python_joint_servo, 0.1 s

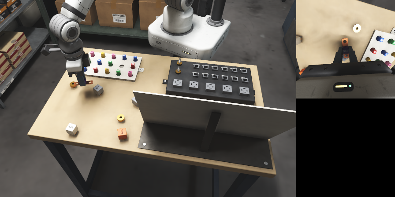R joints 11 35 94 0 51 -140, 621 -109 70, 0 0 -100, -77 -63 0, 18. Torso joints 483. Base. Camera 1002 433 679, -54 -36 -76, -53 85 -2
arm.servo_j([0.192, 0.612, 1.644, -0.001, 0.886, -2.447])
arm.gripper.move(0.018)
torso.move(0.483)
base.move(0.000, 0.000, 0.000)

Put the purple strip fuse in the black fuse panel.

arm.servo_j([0.158, 0.549, 1.743, -0.001, 0.850, -2.238])
arm.gripper.move(0.000)
